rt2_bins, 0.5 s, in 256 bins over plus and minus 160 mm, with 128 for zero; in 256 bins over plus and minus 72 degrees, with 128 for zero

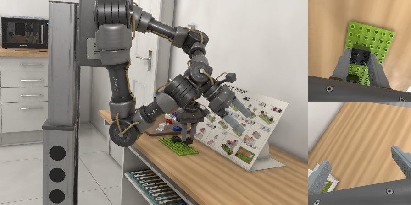R 502 -346 252, 75 -22 -63, -42 -89 -19, 110. L 403 28 59, 0 1 -100, -93 -37 0, 30. Base. Camera 112 -1443 566, 9 97 -24, 99 -7 7

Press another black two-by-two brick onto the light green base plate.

0 128 128 128 128 128 128 0 128 127 111 128 128 128 255 128 128 128
